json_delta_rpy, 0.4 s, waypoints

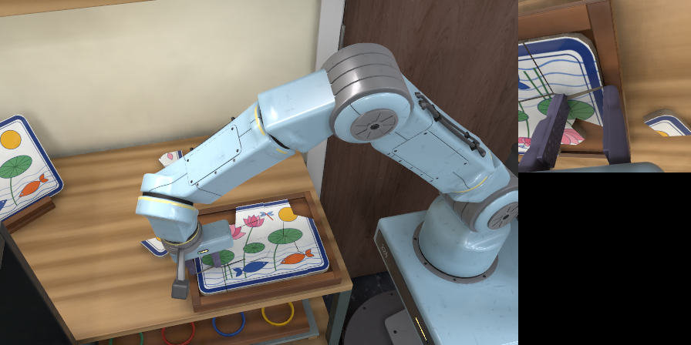R 582 -14 891, -11 0 -99, 99 4 -11, 34. Base. Camera 568 486 1648, -14 -67 -73, -98 21 -1

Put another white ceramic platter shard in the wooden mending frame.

{"arm": {"position": {"x": 0.4, "y": -0.1, "z": 1.0}, "grip": 0.68}, "base": {"forward": 0.0, "left": 0.2, "turn_left": 0.0}}
